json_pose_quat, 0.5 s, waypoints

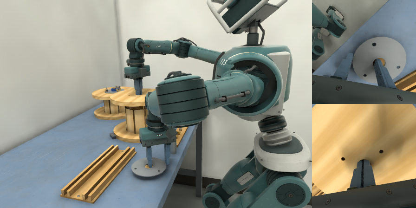R 491 -30 186, 0 0 -100, -48 -88 0, 2. L 309 260 26, 1 0 -100, 82 57 1, 48. Base. Camera 81 905 424, 32 -91 -28, -95 -32 -5
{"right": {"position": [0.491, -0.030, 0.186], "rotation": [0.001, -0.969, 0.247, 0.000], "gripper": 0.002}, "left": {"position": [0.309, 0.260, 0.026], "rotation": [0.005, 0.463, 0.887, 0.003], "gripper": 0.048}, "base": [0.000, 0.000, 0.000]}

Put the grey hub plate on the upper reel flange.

{"right": {"position": [0.491, -0.032, 0.182], "gripper": 0.020}, "left": {"position": [0.309, 0.260, 0.025], "gripper": 0.038}}
